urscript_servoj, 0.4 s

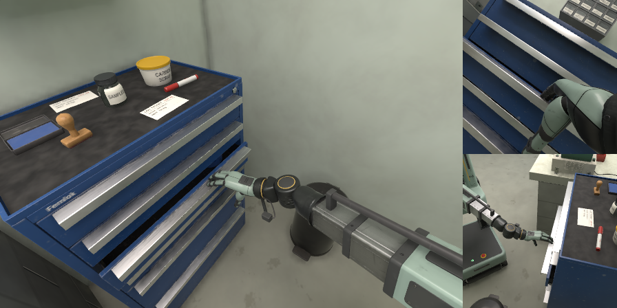R joints -27 74 63 63 81 -28 -89, 602 406 687, 31 47 -82, 46 68 57, 96, tips 15 -12 123, 21 106 124, 4 108 125, -13 106 122. Torso joints 426. Camera 155 404 1268, 74 -6 -67, -13 -99 -6
servoj([-0.4653, 1.2904, 0.063, 0.063, 1.4097, -0.4934, -1.5584])
rq_move(0)
set_thumb([0.015, -0.012, 0.123])
set_index([0.021, 0.106, 0.124])
set_middle([0.004, 0.108, 0.125])
set_ring([-0.013, 0.106, 0.122])
set_torso([0.426])

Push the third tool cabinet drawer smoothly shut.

servoj([-0.5270, 1.3037, 0.078, 0.078, 1.2777, -0.3649, -1.3906])
rq_move(21)
set_index([0.021, 0.097, 0.127])
set_middle([0.003, 0.092, 0.127])
set_ring([-0.012, 0.103, 0.123])
